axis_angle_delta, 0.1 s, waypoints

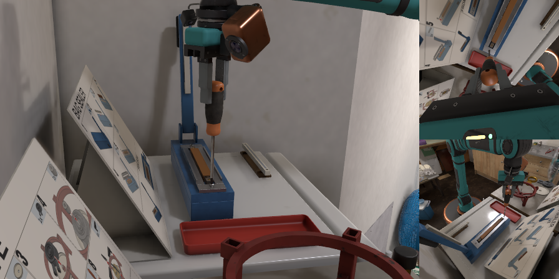R 686 -196 251, 0 0 -100, -86 -50 0, 31. Camera 975 570 429, -33 -89 -31, -94 34 2

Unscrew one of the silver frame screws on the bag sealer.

position: 0.3 0.1 0.4; rotation: 0.00 0.00 1.00 28.8; gripper: 2.2
